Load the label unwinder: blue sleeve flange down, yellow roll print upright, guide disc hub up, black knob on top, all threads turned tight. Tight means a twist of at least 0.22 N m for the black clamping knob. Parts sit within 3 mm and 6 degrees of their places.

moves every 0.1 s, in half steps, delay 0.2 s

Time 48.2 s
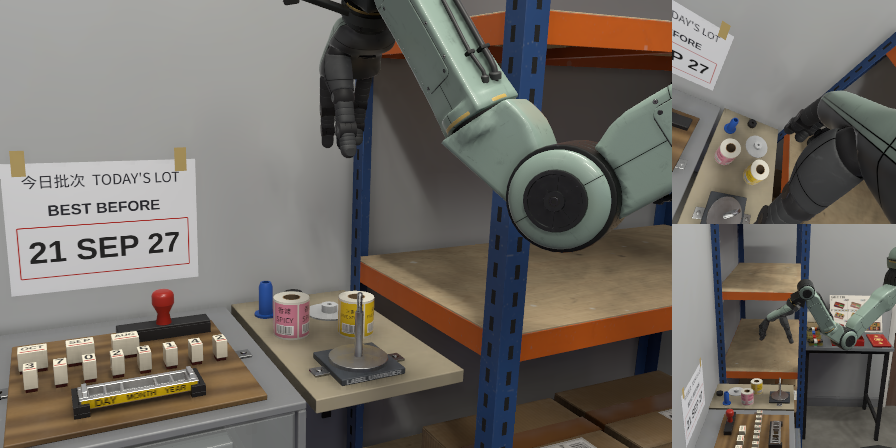C512 R502517462500600500485500599115t519487648i527625649m505626650r484626645e558524400

hold
B505500500
B516500500
B529500500
B534500500
B530500499
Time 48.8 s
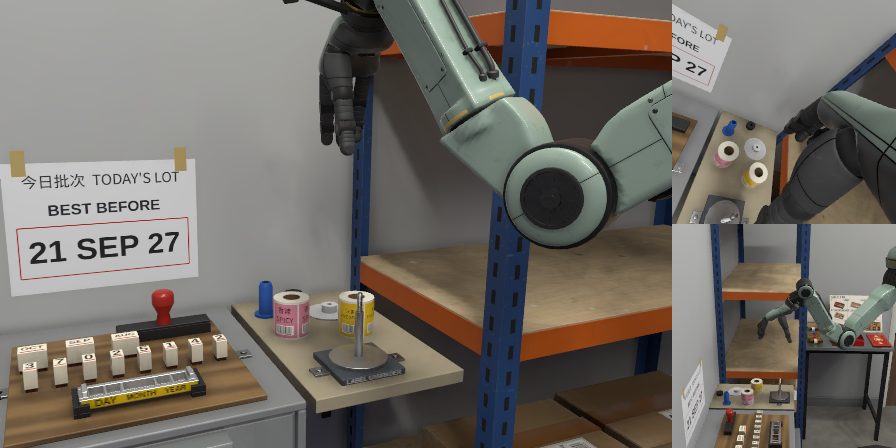C512 R501516467500600501485499599115t519487648i527625649m505626650r484626645e557524407

B518500499
hold
hold
hold
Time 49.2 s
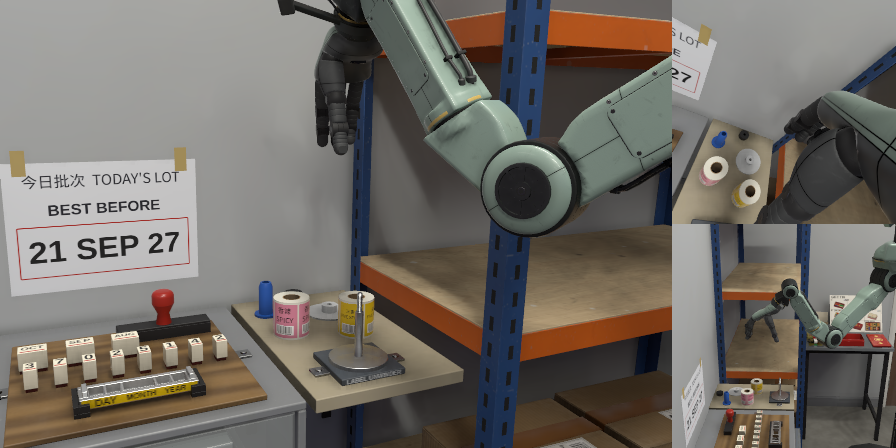C512 R500518478500600499486501599115t519487648i527625649m505626650r484626645e556524416

hold
hold
hold
hold
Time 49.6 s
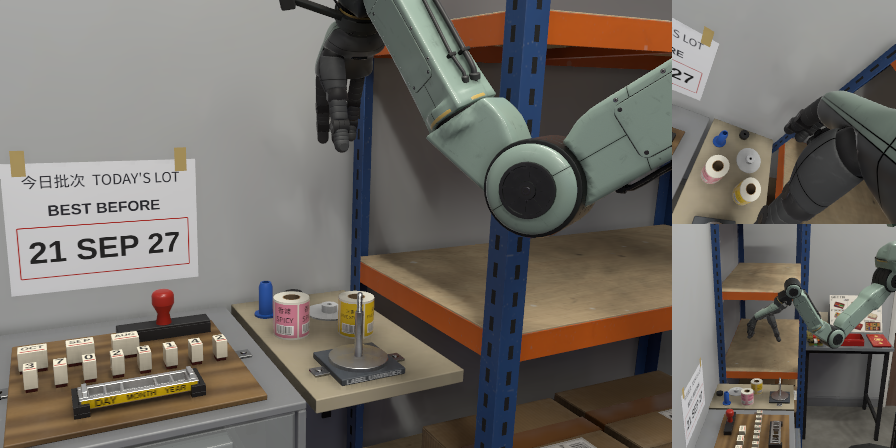C512 R500517477500600500485500599115t519487648i527625649m505626650r484626645e556524415

hold
R500504500
R499518503e500516500
R501532502e500532500
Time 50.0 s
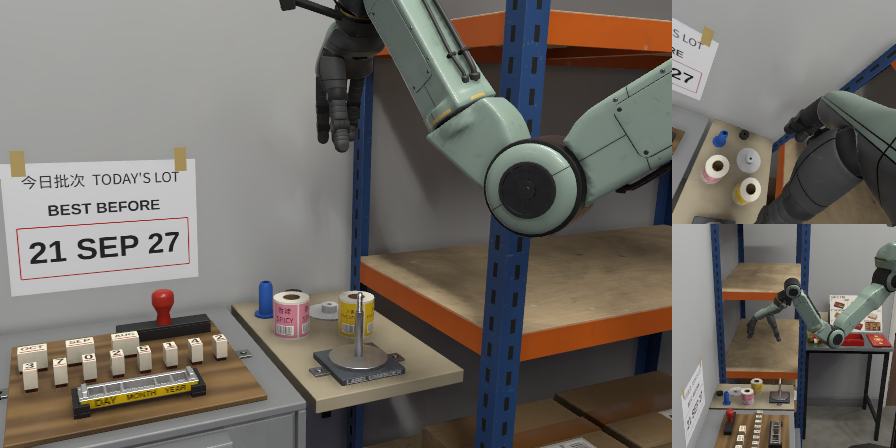C512 R500517477500600500485500599115t519487648i527625649m505626650r484626645e556524415

R502542499e502542499
R500548500e504546498
R500548500e502546499
R500544500e500544500
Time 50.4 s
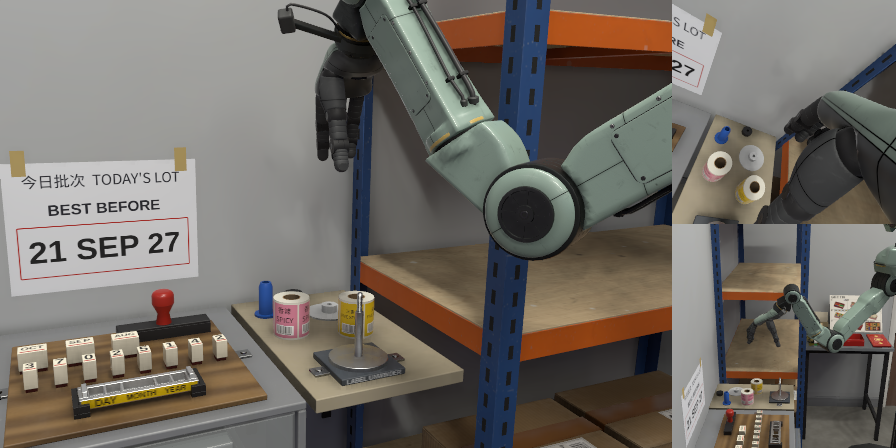C512 R500526477500600500485500599115t519487648i527625649m505626650r484626645e556533415

R500542500e500542500
R500542500e500542500
R500540500e500540500
R500538500e500538500
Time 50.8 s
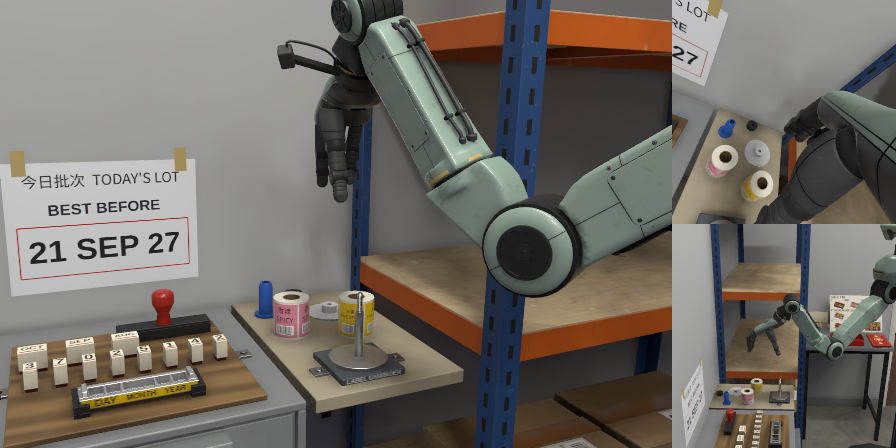C512 R500536477500600500485500599115t519487648i527625649m505626650r484626645e556542415

R500536500e500538500
R502530499e496534502
R502516499e496522505
hold
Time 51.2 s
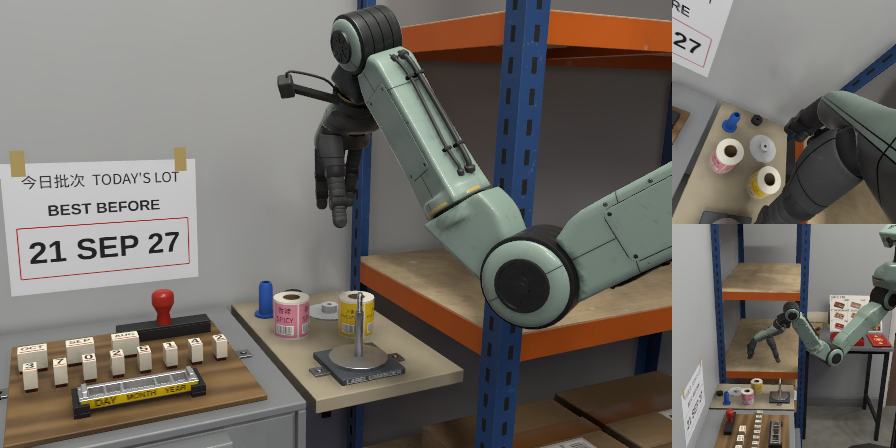C512 R500544477500600500485500599115t519487648i527625649m505626650r484626645e556551415

hold
R500500500
hold
hold
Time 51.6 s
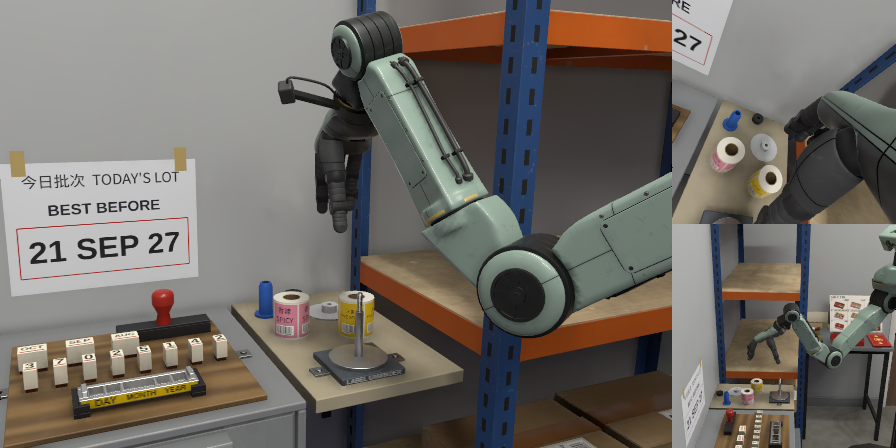C512 R500545477500600500485500599115t519487648i527625649m505626650r484626645e556552415

Rm500498500
Ri497500500m500477498r500488501
Ri495500500m501448482r500451492
Ri493500499m502437455r502431465
Rm502456451r503443438
Rm502482467r504475447
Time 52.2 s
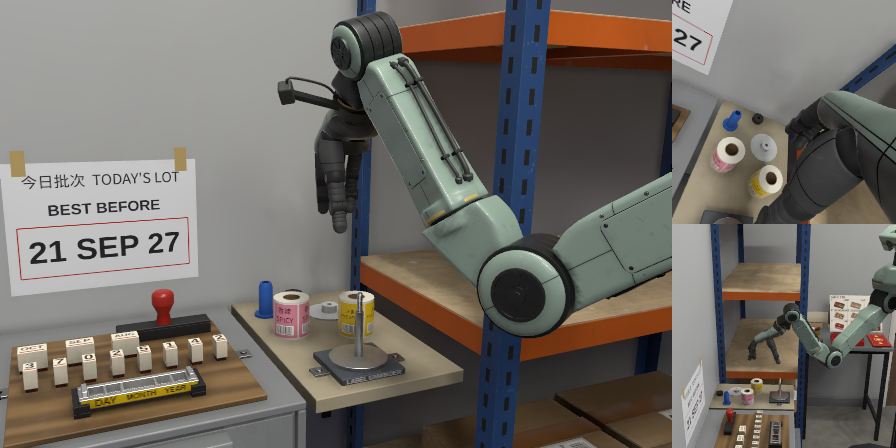C512 R500545477500600500485500599097t519487648i523624649m506583638r483589642e556552415

Rm501496487
Rm500498492r500500492
Ri500501500m500500494
R496506506500502504500t500503501i500497500
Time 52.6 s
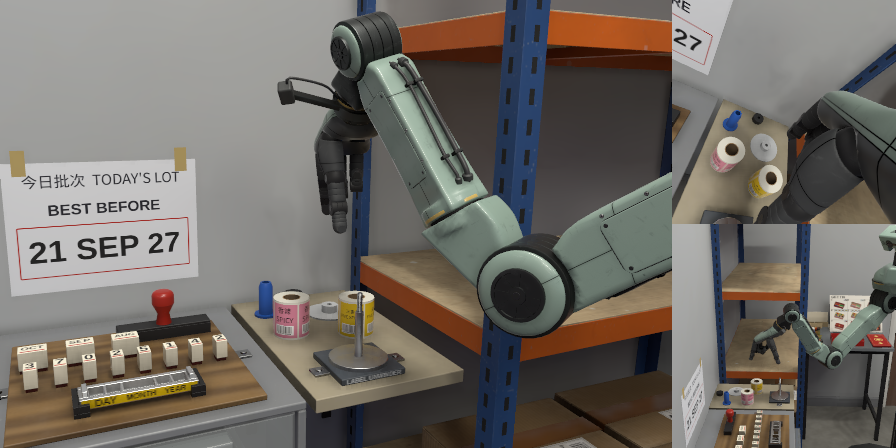C512 R500545477500600500485500599081t520487647i520621650m508553595r487548581e556552415

R491512513502506508500t500507501i500493500
R486520521503512514500t500510501i500491500
R481528525504516521500t500510500i500491500
R478532532506518524500t500510500i500490500
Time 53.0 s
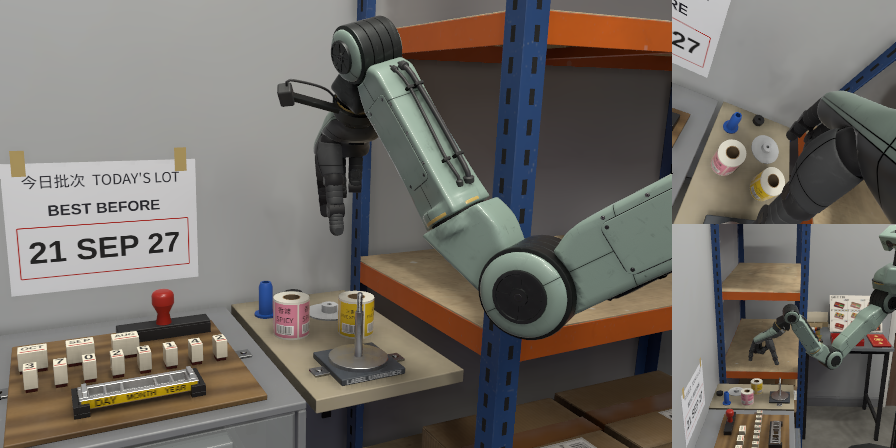C512 R499546479496600501489499599072t520493649i520615650m508553590r487548580e557553415

R477536534506520526500t500510500i500490500
R475538535507522528500t500511500i500490500
R475538535507524528500t500511500i500490500
R476540537507524528500t500511500i500489500
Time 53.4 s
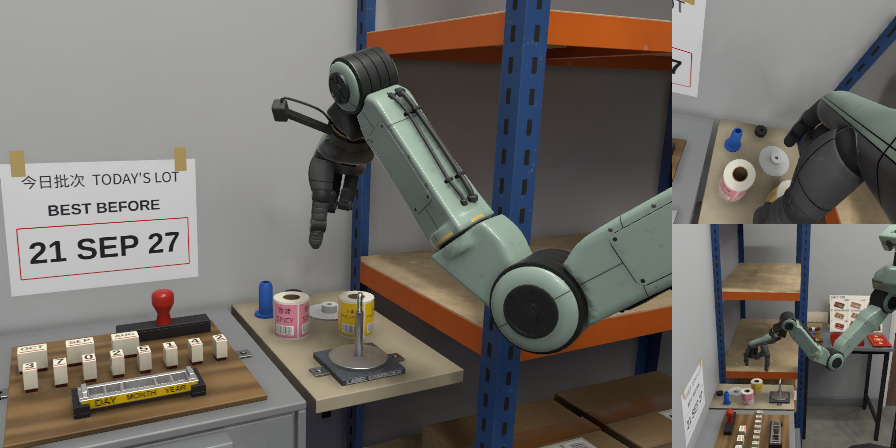C512 R493554486479598506504495600053t520506649i520602650m508553590r487548580e561558414

R475542540508522529500t500510500i500489500
R478544540507520530500t500510500i500495500
R482542539506518529500t500509500i500496500
R485540537505514527500t500506499i501491499m500500499r500500499
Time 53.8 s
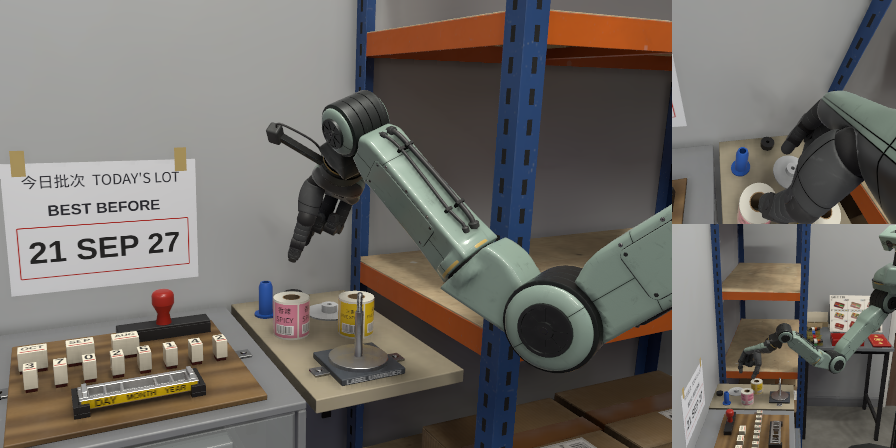C512 R487563495461591515522493597032t520519649i520589650m508553590r487548580e565562412

R487536536504512525500t500499500i500498500m500499500r499500500
R491534531502510521500t499500500m500500501r499500500
R494530528501506520500t500501500i499503500m500500501r500500501
R496522522501504515500t500502500r501500500
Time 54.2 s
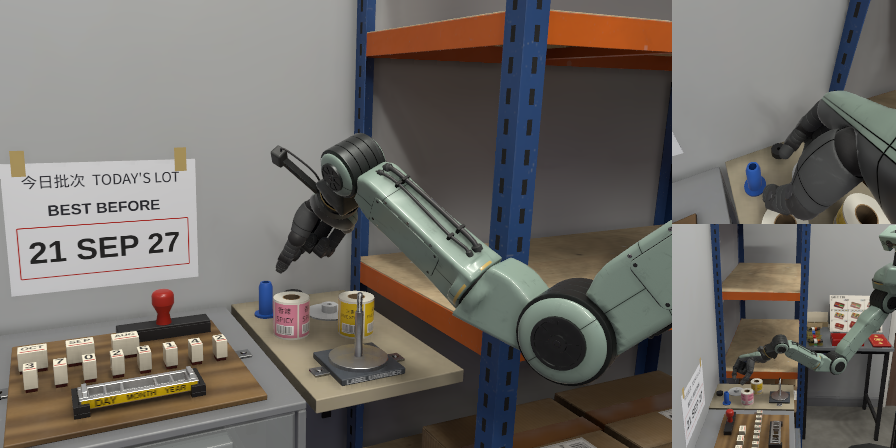C512 R483571503446581522533496594024t520525649i520584650m508552589r486548580e568564412

R499516516501504511500
R501510511499504507500
R500504504500502504500
hold
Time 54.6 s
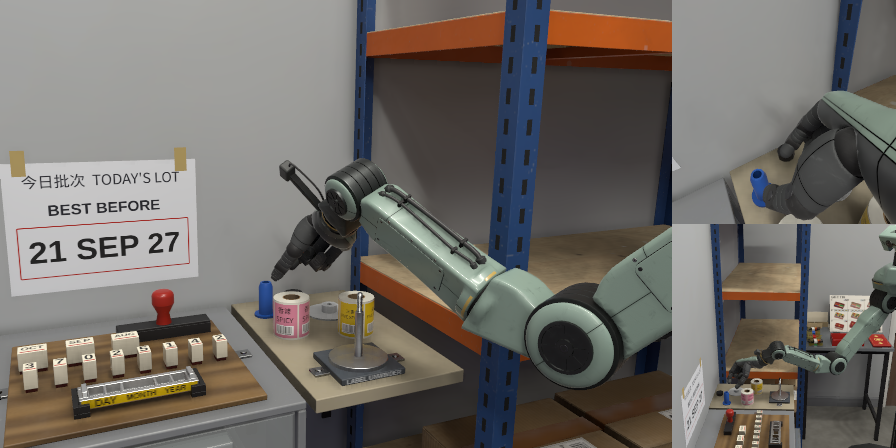C512 R482575508439576524536500593023t519526649i520586650m508552590r487548580e570565413

hold
R498502501i500501500
R487516505t500503500i500498500
R475530508t500507499i500494499m500500499r500500499
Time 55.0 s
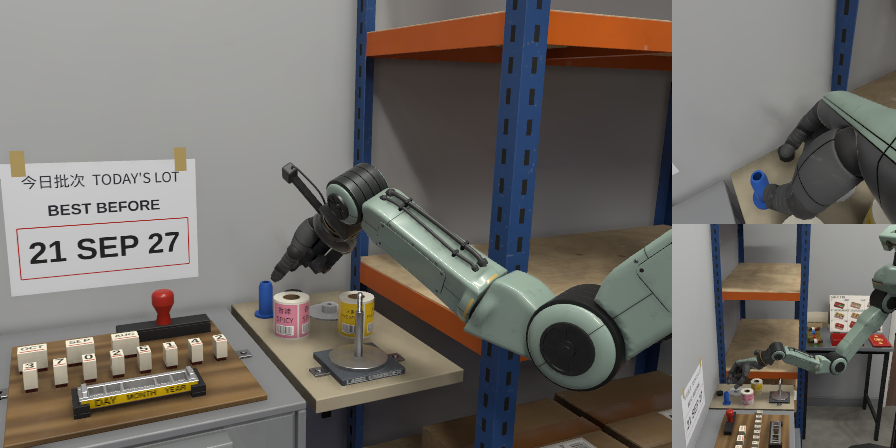C512 R481575508438575524537500593023t519526649i520586650m508552590r487548580e570565413

R470534511t500501500i499500500m500500499r499500500
R471532513t500501500i500499500
R478526509t501510498i502490498m500500498r500500498
R485518506t500499500i500500501m500500501r501500500
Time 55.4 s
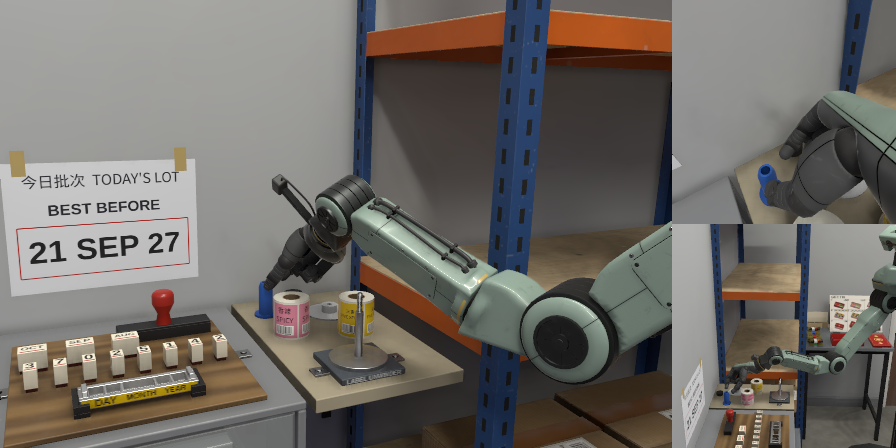C512 R476582510439575524537500593019t520530648i520584650m508552589r486548579e567562414

R493510504i499502501r500500501
Ri499505501
R500500500
hold
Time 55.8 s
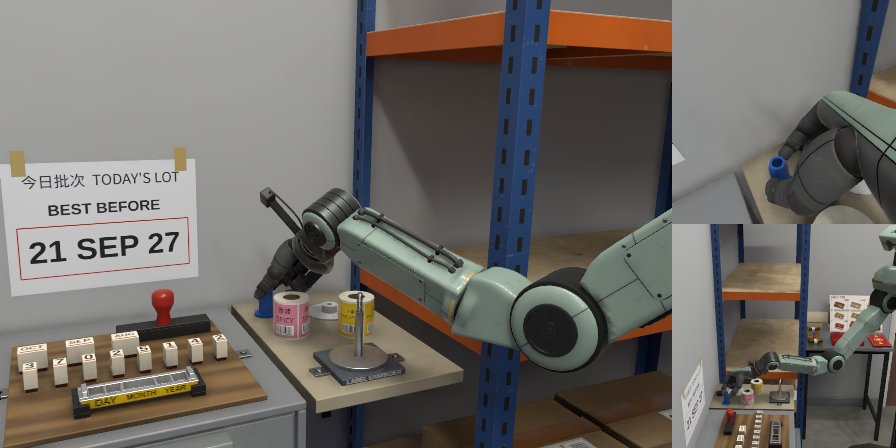C512 R473585511438575524537500593018t519530648i520583650m508552590r487548580e566561415

Rt500502500i500498500
Rt500505500i500495500
hold
Rt500504500i500495500
Rt500503500i501495500
Rt500503500i501495500
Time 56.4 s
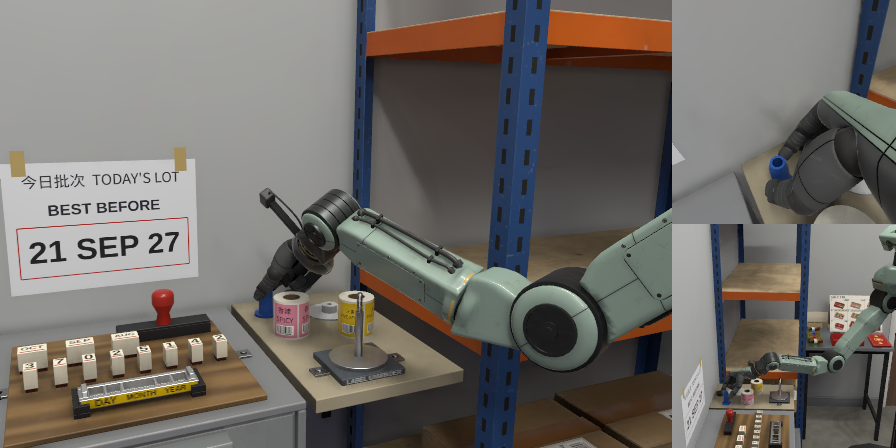C512 R473585511438575524537500593013t519534648i520579650m508552590r486548580e566561414

Rt500503500i501495500
Ri500496499m500500499r500500499
Rt501508498i501491497m500500497r500500497
Rt501514496i502486495m500499496r500500496
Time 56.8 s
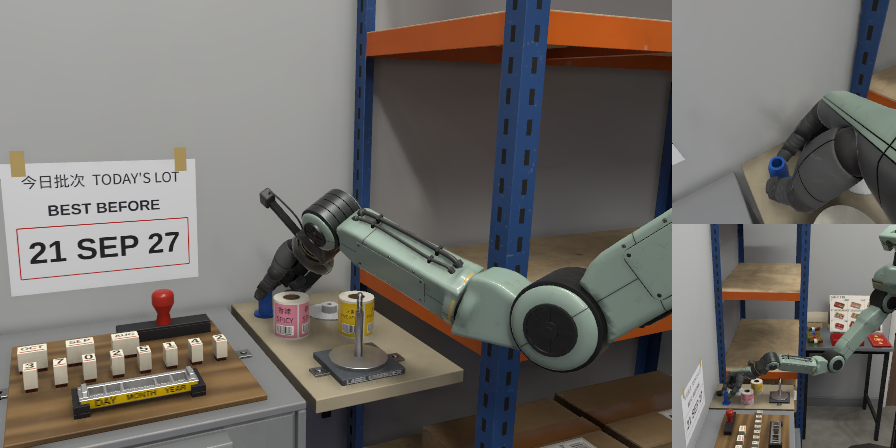C512 R473585511438575524537500593009t520535649i521575651m508552590r486548580e566561414

R500496500t501515496m500500496r500500496
R502478499500498500500t501516496i502486496m500500496r500500497
R504454495m500500496r500500497
R512434487500496500500m500500496r500501497
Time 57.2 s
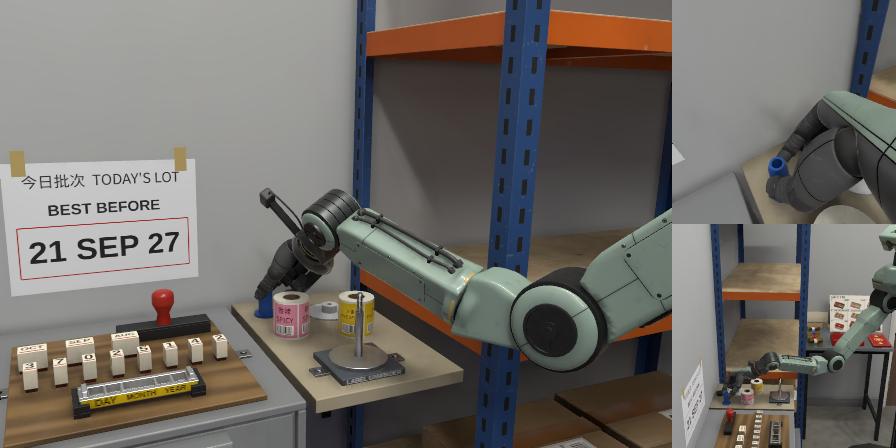C512 R473585511438575524537500593008t519536649i521573650m508552585r486549575e566561415

R520422474500494500500m500500496r500501497
R535426458500492500500m500500496r500501497
R543436444500492500500
R553450432499492498500m500501497r500501497
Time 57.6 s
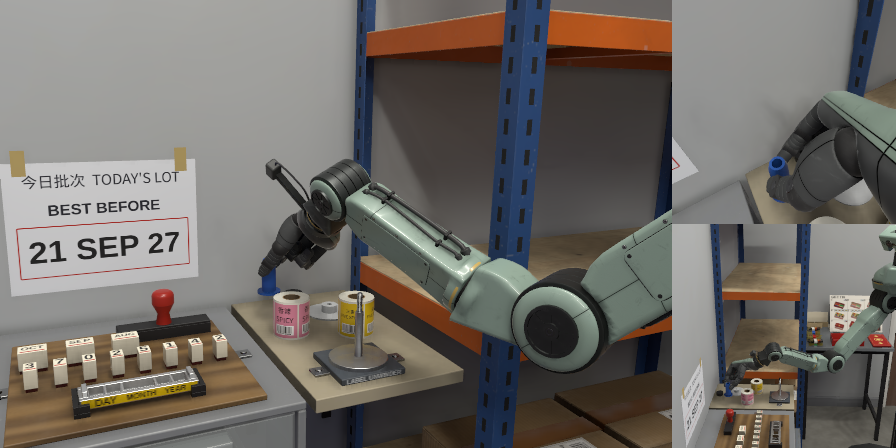C512 R476570507437575522534500594007t519537649i521574650m508552580r486549571e568563413

R561462422499490498500
R565472415499488498500
R564476414498488501500m500501499r500501499
R564478418498490501500
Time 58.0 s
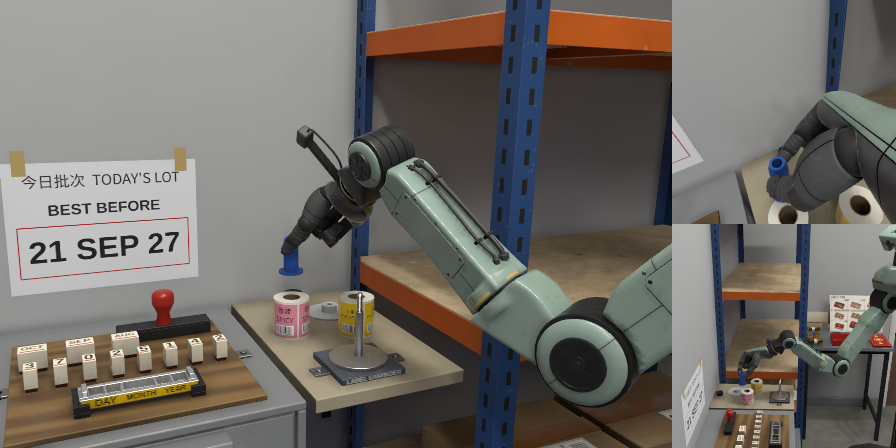C512 R489559491436575519527499596008t519537649i521574650m508553577r486551568e575572406

R559480423497492499500
R554484430
R549488437499496498500
R540494446
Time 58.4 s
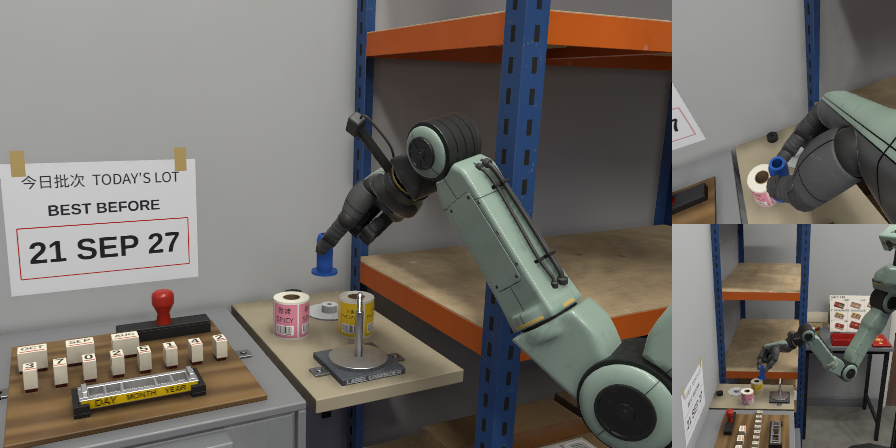C512 R502554474435574514521500598008t519537649i521574650m508554576r486551567e583579398

R532498457
R524504468
R516510478
R508510489
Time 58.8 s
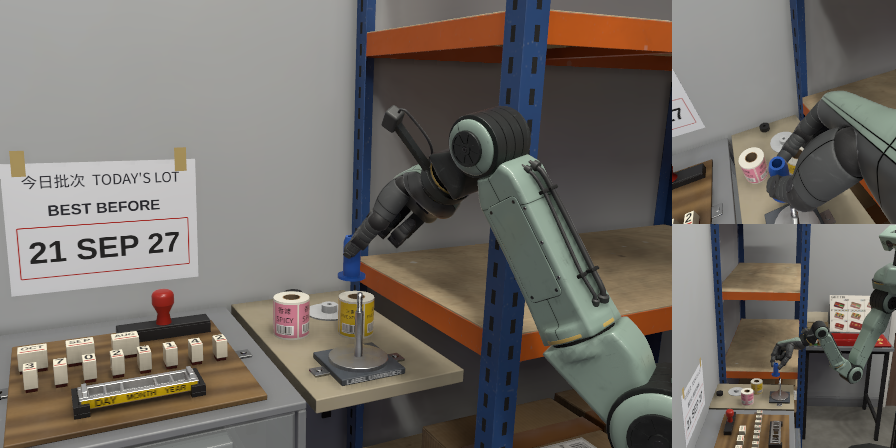C512 R510553463435575514520499598008t519537649i521574650m508554576r486551567e588582393

hold
hold
hold
R501506502498500501500
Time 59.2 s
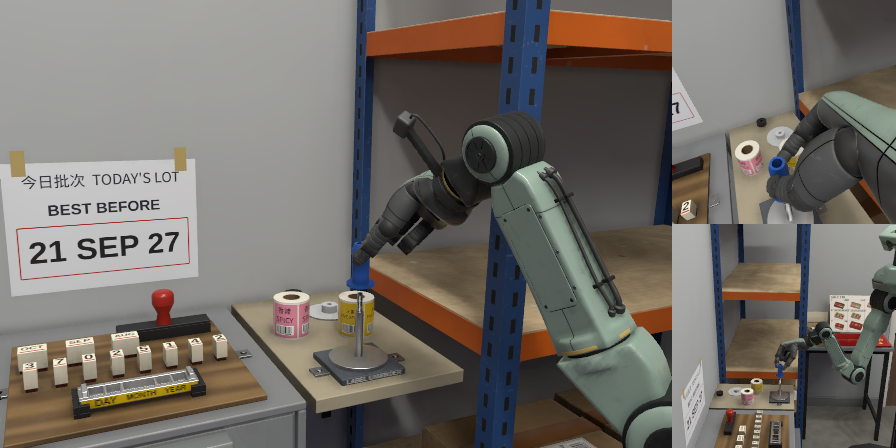C512 R512555461435575513520500598008t519537649i521574650m508554576r486551567e589583392

R501514502496500502500
R501520502
R501520502
R500522500
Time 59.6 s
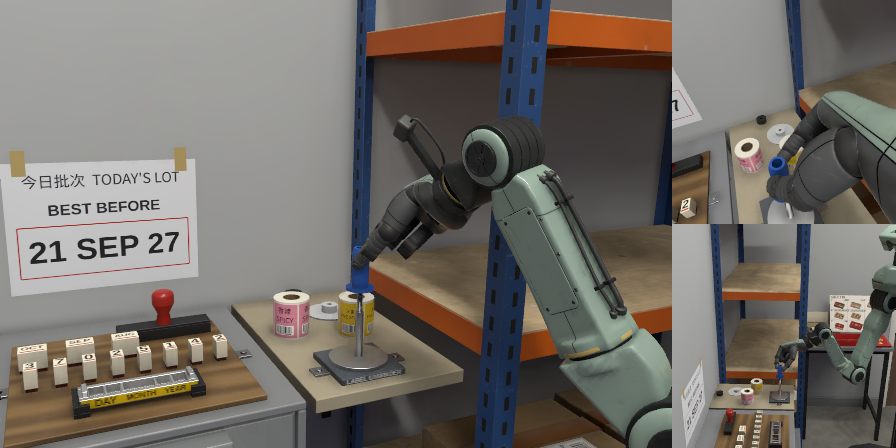C512 R512557461435575512520502598008t519537649i521574650m508554576r486551567e591584391

R500526500
R500530500
R500530500
R502536499
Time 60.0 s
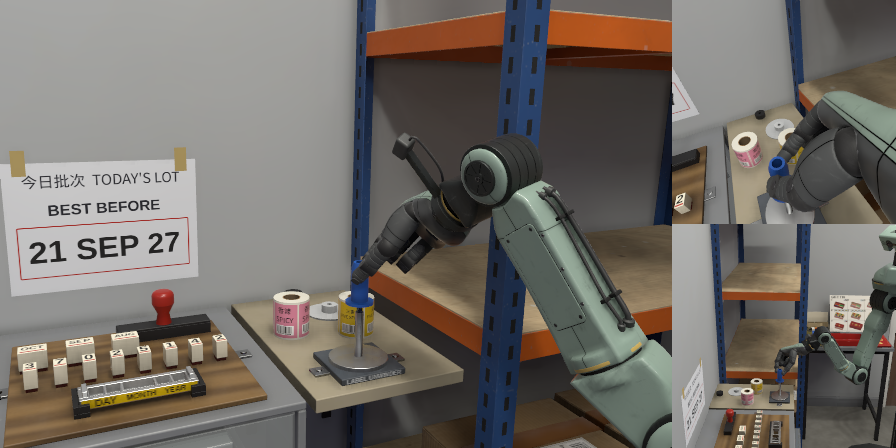C512 R512563461435575512520502598008t519537649i521574650m508554576r486551567e594585389

R500540500
R500542500t502515496
R500542500
R502542499
